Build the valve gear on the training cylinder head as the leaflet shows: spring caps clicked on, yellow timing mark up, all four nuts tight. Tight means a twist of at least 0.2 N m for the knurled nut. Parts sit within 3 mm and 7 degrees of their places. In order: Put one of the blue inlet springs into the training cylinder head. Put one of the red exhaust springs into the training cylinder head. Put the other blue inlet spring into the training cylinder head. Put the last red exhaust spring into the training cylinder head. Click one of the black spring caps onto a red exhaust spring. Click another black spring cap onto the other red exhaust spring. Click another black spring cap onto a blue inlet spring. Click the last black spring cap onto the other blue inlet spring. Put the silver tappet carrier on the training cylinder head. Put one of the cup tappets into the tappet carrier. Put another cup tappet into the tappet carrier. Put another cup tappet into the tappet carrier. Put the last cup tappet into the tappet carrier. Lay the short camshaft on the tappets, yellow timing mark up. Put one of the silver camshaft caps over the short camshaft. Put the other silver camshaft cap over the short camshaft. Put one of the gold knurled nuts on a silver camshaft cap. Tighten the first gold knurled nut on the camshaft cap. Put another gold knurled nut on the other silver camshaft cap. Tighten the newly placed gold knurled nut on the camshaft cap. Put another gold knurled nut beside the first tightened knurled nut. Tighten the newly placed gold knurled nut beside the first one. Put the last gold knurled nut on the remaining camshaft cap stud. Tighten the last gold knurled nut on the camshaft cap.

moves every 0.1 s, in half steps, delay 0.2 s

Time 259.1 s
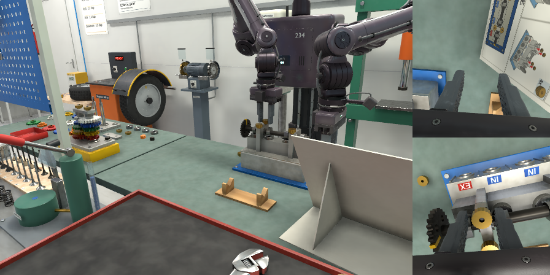C519 R551581523500600500570500429029e526452567 L578583442500600500438500421041e645493466

R497500503500508500500
R497500503500548500500
R497500503500590500500
R497500503500610500500
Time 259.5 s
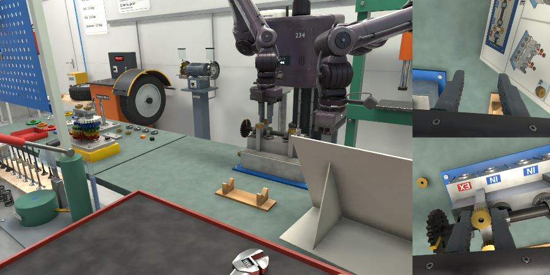C519 R551581522500600500565500424023e526452567 L578583442500600500438500421041e645493466

R499500503500614500500e468522493
R499500503500614500500
R499500503500614500500
R499500503500614500500e471524494
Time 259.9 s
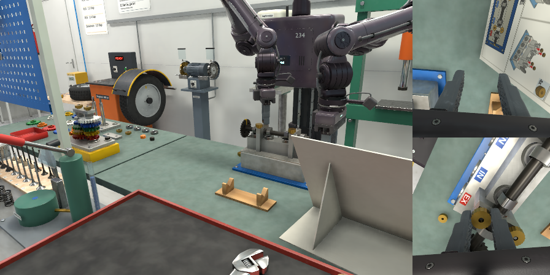C519 R551581523500600500488500401023e518456566 L578583442500600500438500421041e645493466

R498500501500614500500
R498500501500614500500
R498500501500614500500e473526495
R498500501500614500500
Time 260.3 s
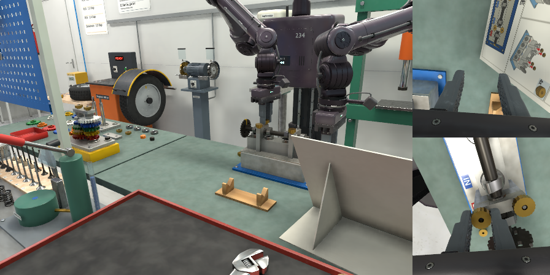C519 R551581523500600500416500445023e511461565 L578583442500600500438500421041e645493466

R496500502500614500500
R496500502500614500500e478526495
R496500502500614500500
R496500502500614500500e482526495
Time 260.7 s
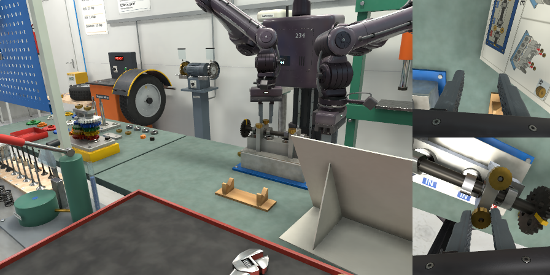C519 R551581523500600500404500529023e505467564 L578583442500600500438500421041e645493466

R496500502500614500500
R496500502500614500500
R495500502500614500500e485524496
R495500502500614500500
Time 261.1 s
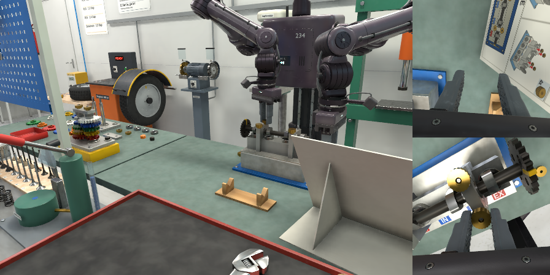C519 R551581523500600500460500592023e501473564 L578583442500600500438500421041e645493466

R495500502500616500500
R495500502500614500500e489522496
R495500502500614500500
R495500502500614500500
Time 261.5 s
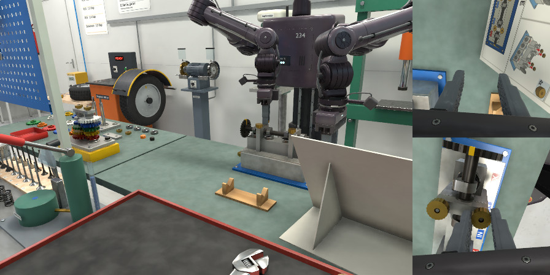C519 R551581522500600500535500594023e497479563 L578583442500600500438500421041e645493466

R495500504500614500500e489526496
R495500504500614500500
R495500504502606499500
R495500504502566499500e497510499
